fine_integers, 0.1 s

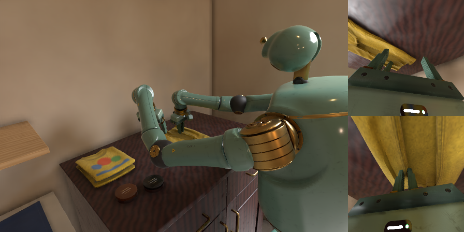R 657 -48 19, 18 -12 -98, 0 99 -12, 11. L 633 145 97, 15 -34 -93, 91 42 -1, 88. Base. Camera -73 672 487, 69 -64 -35, -70 -72 -6
65679,-4786,1886,-115,29503,-1836,1061,63317,14465,9733,15074,23709,-2992,8811,0,0,0

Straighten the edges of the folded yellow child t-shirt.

65601,-4776,1815,-105,29492,-1837,761,63319,14471,9721,15074,23710,-2997,8811,-8,1,0
